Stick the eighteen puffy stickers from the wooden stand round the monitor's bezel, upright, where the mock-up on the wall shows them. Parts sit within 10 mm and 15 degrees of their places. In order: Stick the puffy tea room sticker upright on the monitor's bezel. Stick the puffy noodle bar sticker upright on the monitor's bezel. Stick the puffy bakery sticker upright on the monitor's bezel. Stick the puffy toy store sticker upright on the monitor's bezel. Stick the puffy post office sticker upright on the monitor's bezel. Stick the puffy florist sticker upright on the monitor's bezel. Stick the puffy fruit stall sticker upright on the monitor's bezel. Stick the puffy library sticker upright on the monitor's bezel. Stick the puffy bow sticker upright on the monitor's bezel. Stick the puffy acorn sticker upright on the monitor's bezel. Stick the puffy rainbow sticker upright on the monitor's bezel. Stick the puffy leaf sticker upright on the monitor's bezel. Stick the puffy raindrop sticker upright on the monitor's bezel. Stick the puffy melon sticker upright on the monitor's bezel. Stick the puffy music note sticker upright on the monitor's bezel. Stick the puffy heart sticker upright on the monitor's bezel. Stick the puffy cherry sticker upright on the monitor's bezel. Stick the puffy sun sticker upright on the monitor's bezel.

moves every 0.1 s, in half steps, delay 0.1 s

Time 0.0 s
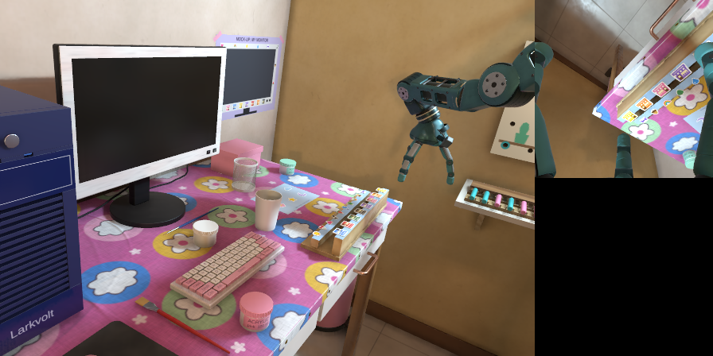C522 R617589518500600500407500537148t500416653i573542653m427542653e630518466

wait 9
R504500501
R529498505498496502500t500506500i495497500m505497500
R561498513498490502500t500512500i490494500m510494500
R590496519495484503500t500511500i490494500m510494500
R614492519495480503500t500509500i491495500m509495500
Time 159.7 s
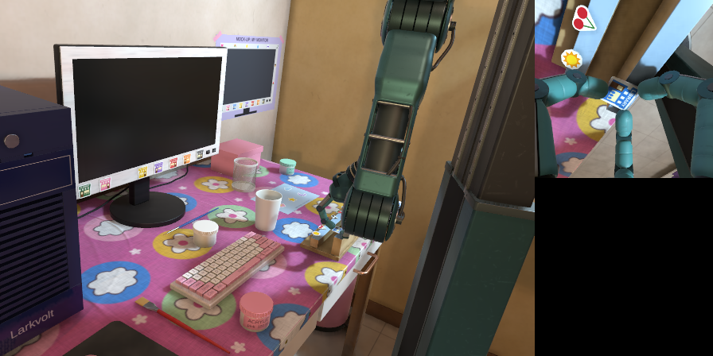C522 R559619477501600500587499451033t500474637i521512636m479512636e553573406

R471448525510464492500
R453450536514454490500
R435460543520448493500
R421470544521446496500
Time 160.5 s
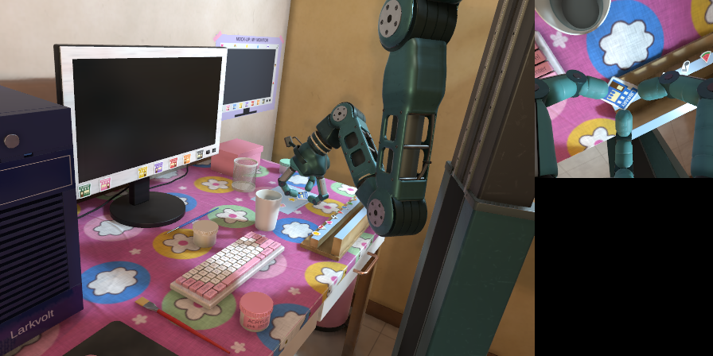C522 R530604492502594534598491519033t500474637i521512636m479512636e570578422

R406480511536452492500
R405480507538454493500
R404482501538456495500
R403486496538456493500
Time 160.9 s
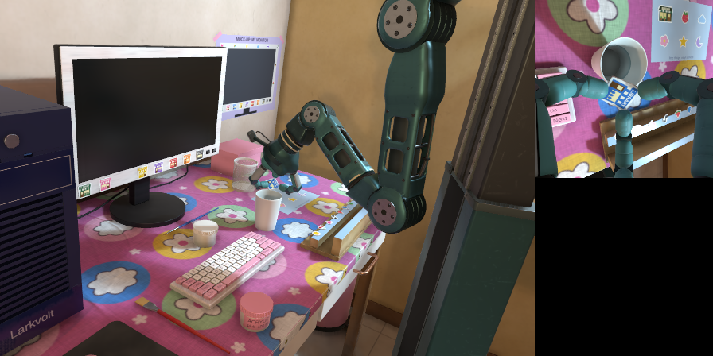C522 R509599494492581558585475547033t500474637i521512636m479512636e572579430

R403486494540456493500
R402486492540458493500
R402488490540460491500t500502499i498498499m502498499
R405488488542460492500
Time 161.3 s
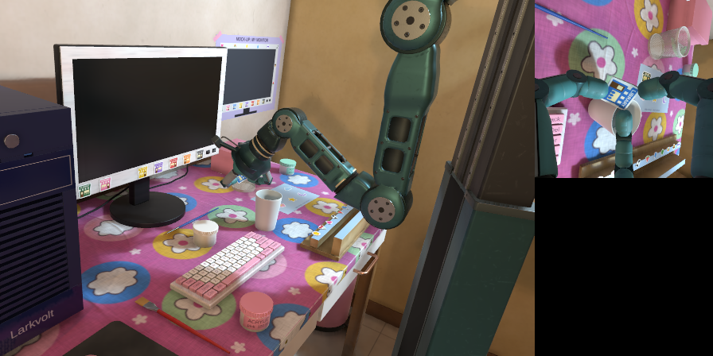C522 R487595493476562575565453560033t500474637i521512636m479512636e567579435

R403488484542460492500
R404488480542462492500
R404486480542464492500
R404488478543464490500
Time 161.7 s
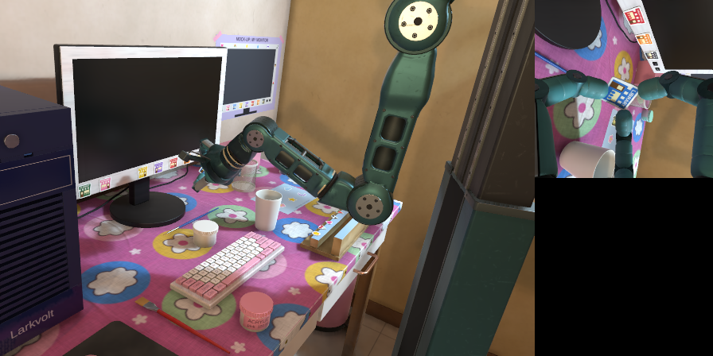C522 R465592490457538582544430556033t500474637i521512636m479512636e559579438

R407492477545464488500i498497499m502498499
R409498475545464488500t500502498i498497499m502498499
R413504474547464488500i498497499m502498499
R418510472547464488500i498497499m502498499
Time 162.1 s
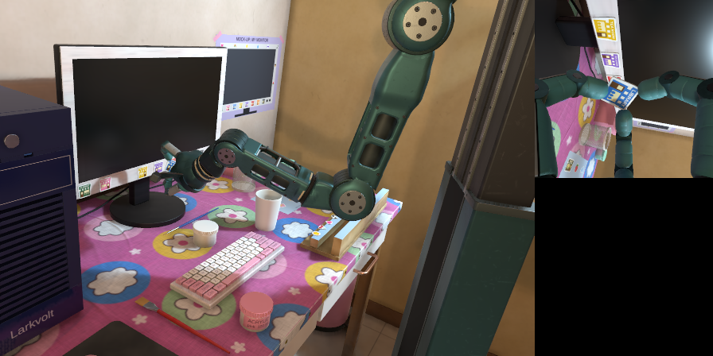C522 R444591484438515577524410537033t500474636i521512637m479512637e549578439

R426520474543464486500t500502499i498497499m502497499
R433526479539466485500i498497499m502497499
R439528489535470486500i498497499m502497499
R449530499529476487500i498497498m502497498
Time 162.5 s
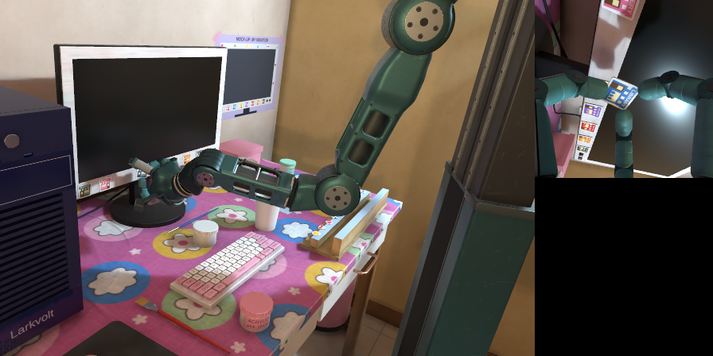C522 R429595479421500561508401511033t500474636i521512637m479512637e541577439

R460528507520482490500i498497498m502497498
R470522511514488490500i498497498m502497498
R484512507507492493500i498497498m502497498
Ri498497499m502497499
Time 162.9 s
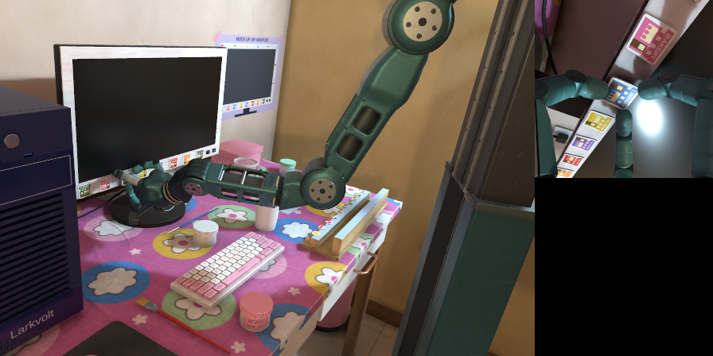C522 R422600480415499553501400499033t500474636i521512637m479512637e536575441

Ri498497499m502497499
Ri498497499m502497499
Ri498497498m502497498
R495498503i498497498m502497498
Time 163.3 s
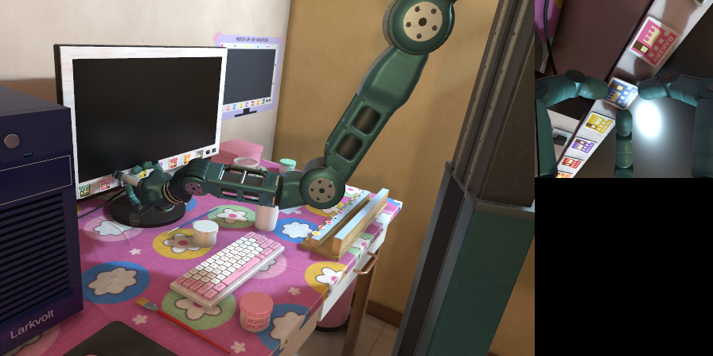C522 R422600480415499552500400499033t500474636i521512637m479512637e536575441

R491498506i498497498m502497498
Ri498497498m502497498
Ri498497499m502497499
Rt500502500i498497499m502497499
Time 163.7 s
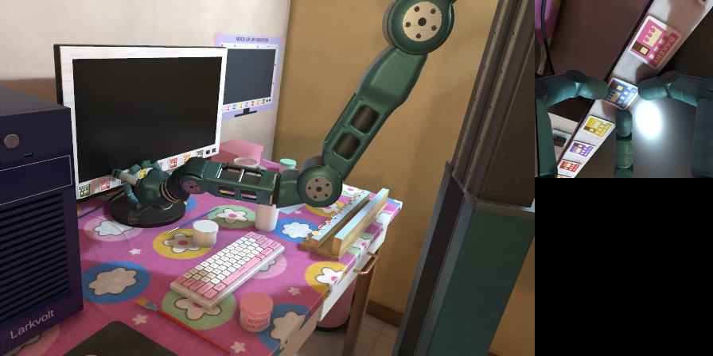C522 R421600481415499552500400500033t500474636i521512637m479512637e535574441

Ri498497499m502497499
Rt500502499i497497498m503497498
Rt500505497i494494495m506494495
Rt500507496i490492493m510492493
R498500502i490492493m510492493
R495500503t500508496i490492493m510492493
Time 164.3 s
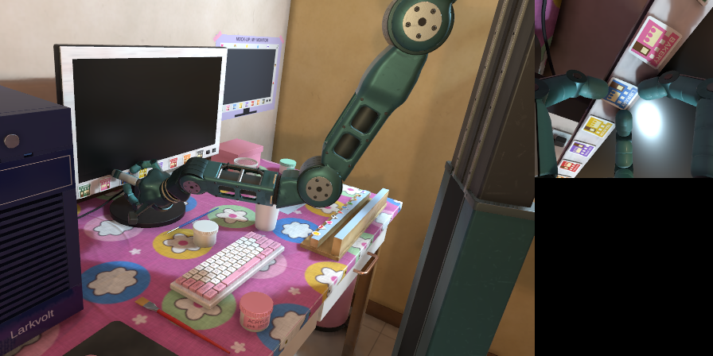C522 R421600481415499552500400500033t500474636i521512636m479512636e534574441

R495498503i490492493m510492493
Ri490492493m510492493
Ri490492493m510492493
Ri490492493m510492493
R500500500i490492493m510492493
Ri490492493m510492493
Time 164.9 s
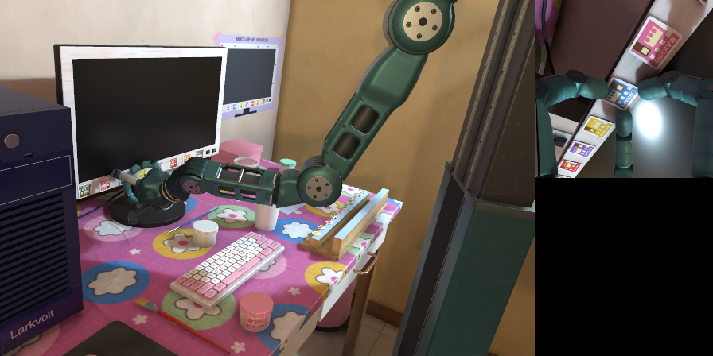C522 R421600481415499552500400500033t500474637i521512636m479512636e534574441

Ri490492493m510492493
Ri490492493m510492493
R498500502t500507496i492493494m508493494
Rt500503499i496497498m504497498
R495498503t500499500i500500501m500500501
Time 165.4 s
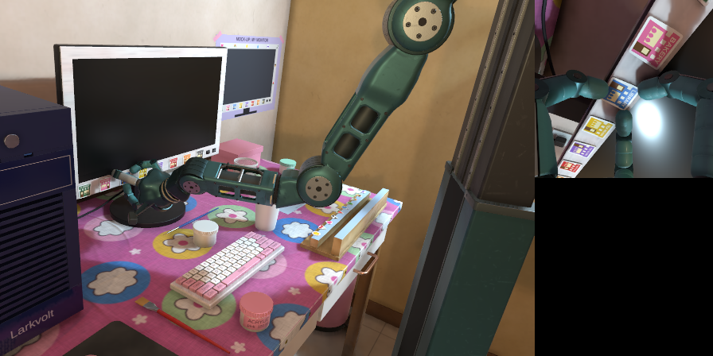C522 R420600481415499552500400500033t500474637i521512637m479512636e534574441

Ri501501500m499501500
Rt500498500i502501500m498501500
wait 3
Rm498501501
hold
R498500502t500499501i502501501
Rm498501502
hold
Rm498501502
R498498502t500499501
Ri501501501
Rt500497501i502501501m496502502
R502500500t500496500i503502501m495503501
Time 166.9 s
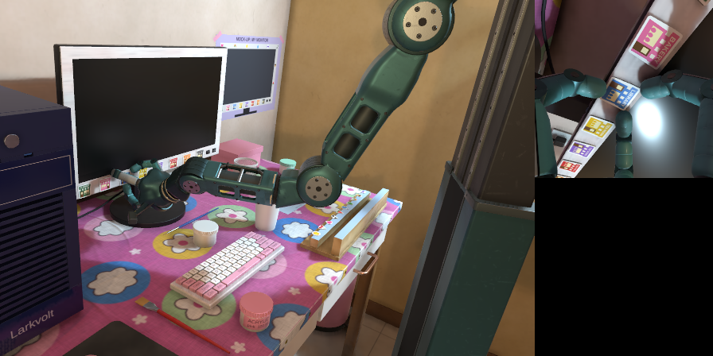C522 R420600481415499552500400500037t500472637i523513637m478513636e534574441

R507498497i504502501
R520486490499498496500t500499500i501501500
R539470485498496487500t500502499m500500499
R561450501502494478500m501499499
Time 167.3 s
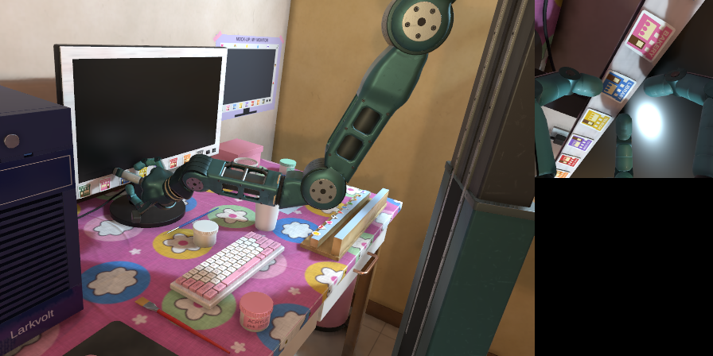C522 R425597480414504551496400500045t500469637i526515637m473515637e539576440

R577438524504494470500
R587444549505492464500t500501500
R590456565505490462500
R596474575505490464500
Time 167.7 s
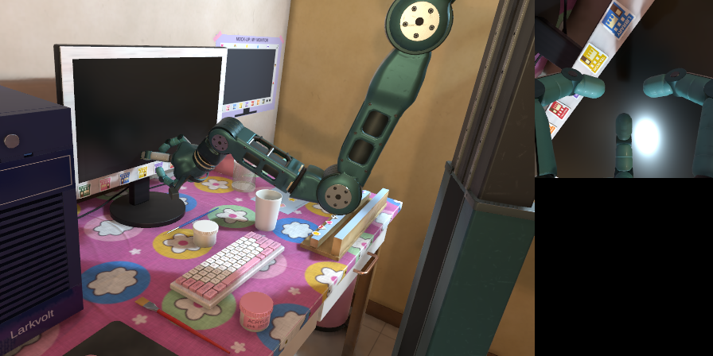C522 R443586488414524546471404496043t500471636i526515637m474515637e546578442

R600492576506492467500
R604506574504492466500
R605516572504492466500
R603522572502492468500
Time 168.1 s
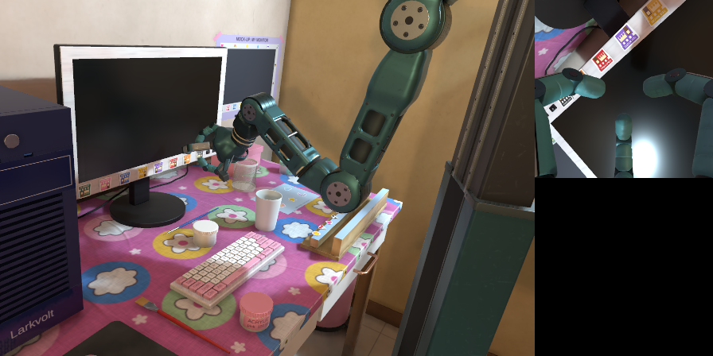C522 R465586503419543540449414490043t500471636i526515637m474515637e551578446

R605524572502492468500
R606522573502492468500
R607522569502492468500
R610520567500492467500
